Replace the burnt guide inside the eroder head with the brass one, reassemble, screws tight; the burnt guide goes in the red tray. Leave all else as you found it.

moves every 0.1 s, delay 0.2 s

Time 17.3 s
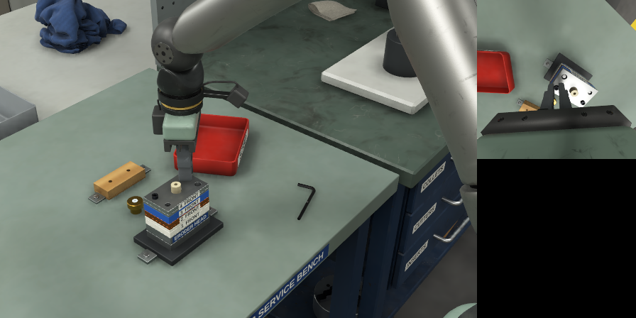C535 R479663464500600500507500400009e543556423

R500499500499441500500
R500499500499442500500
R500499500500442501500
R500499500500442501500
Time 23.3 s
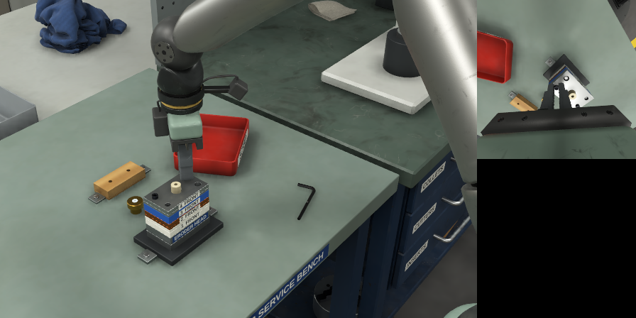C535 R479663464501600500529500404009e545557425

R499500500500442500500
R499500500500442501500
R499500500500442501500
R499500500500442500500
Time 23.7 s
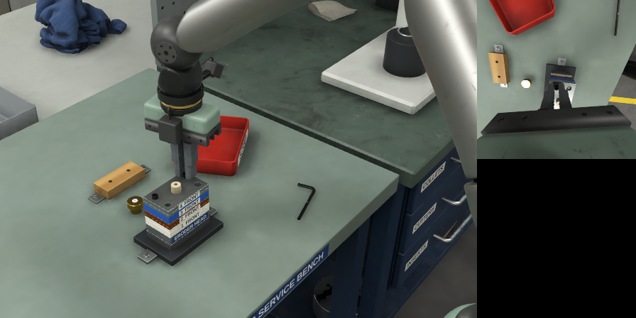C535 R479663464501600500593499463009e550560432

R499500500500446500500e512512517
R500500500499466501500
R500500500499493501510
R500500500500524500507
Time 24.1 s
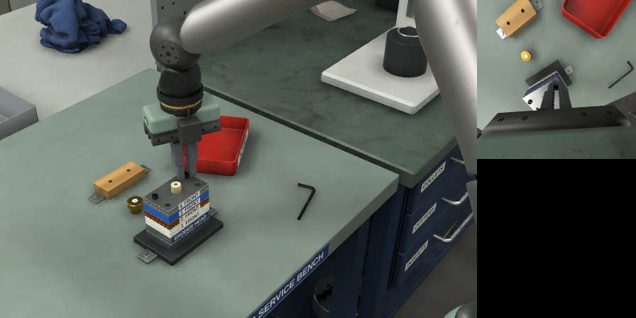C535 R479663464501600500588499547009e555564438

R500501500500547500500
R500501499500557500500
R500500499500558499500
R500499500500558499500
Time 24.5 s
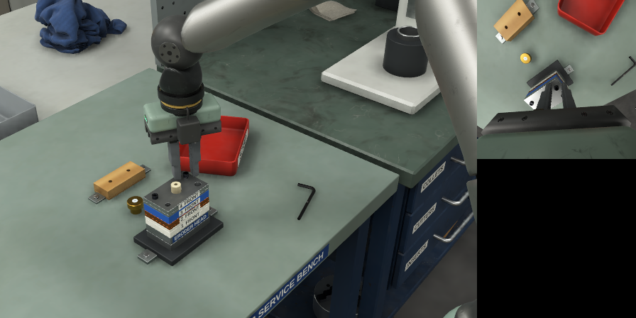C535 R478663464500600500598500522019e554563437

R500500501500558500500
R500500500500558500500
R500500500500558499500
R500500500500558499500
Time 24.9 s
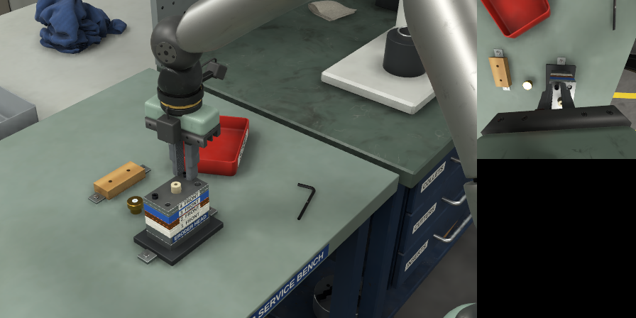C535 R478663464500600499578500437016e548559430

R500500500500559500500
R500500500501559500500
R500500500500558499500
R500500500500558500500e491498490
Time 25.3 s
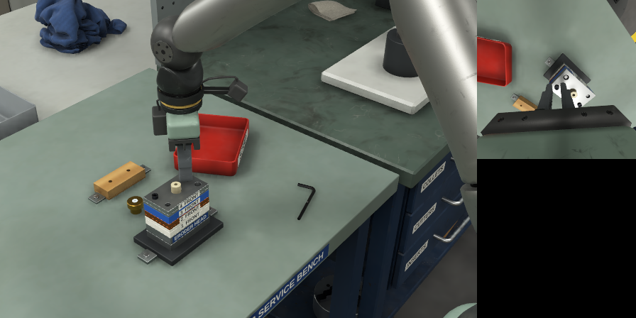C535 R478663464500600499499499400016e543556423

R500500500500558500500
R500500500500558500500
R500500500500558500500
R500500500500558500500
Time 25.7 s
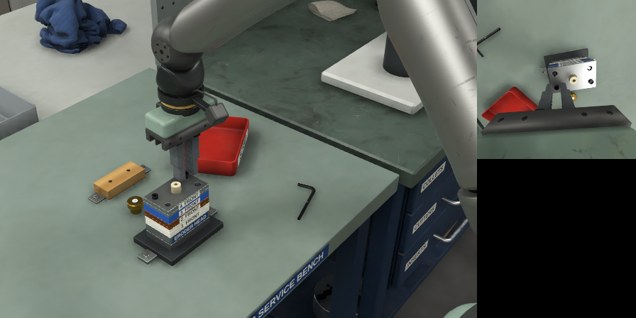C535 R479663464500600500422500438016e538555418

R500500500500558499500
R500500500500558499500
R500500500500559500500
R500500500500558500500
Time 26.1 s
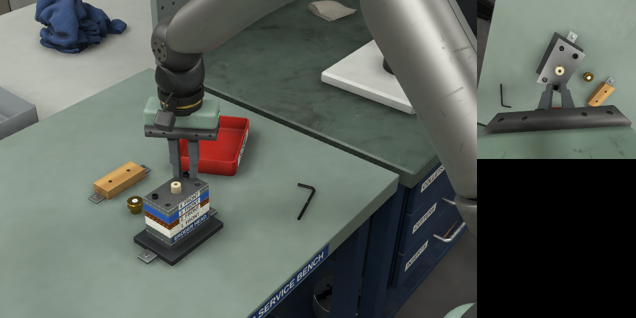C535 R478663464500600500402500522016e533555412

R500500500500558500500
R500500500501558500500
R500500499500558499500
R500500499500558499500
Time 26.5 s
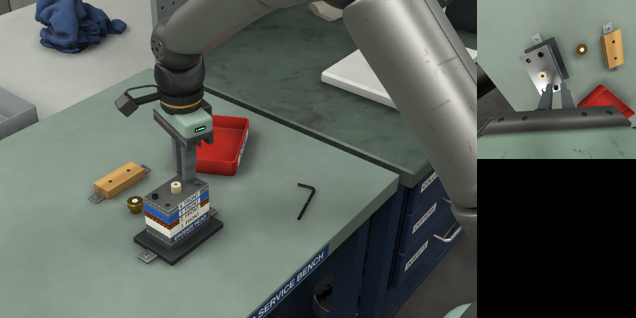C535 R478663465500600499457500590016e527555407

R500500501500554500500e491503491
R500500500500534500500
hold
hold
